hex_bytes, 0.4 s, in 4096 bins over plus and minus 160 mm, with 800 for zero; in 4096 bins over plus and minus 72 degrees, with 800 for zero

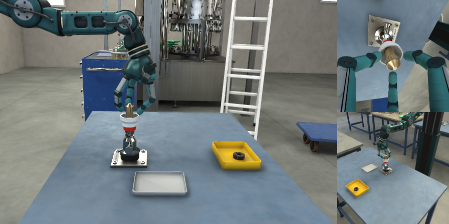R -108 237 845, -25 97 7, -94 -26 23, 48, tips 0 -32 152, 28 16 153, -28 16 153. Base. Camera 416, 1 28 96, 100 -3 0

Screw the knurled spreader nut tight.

8188028108017FC814CD880088C7FF7817B47FF87D7B8809800800800
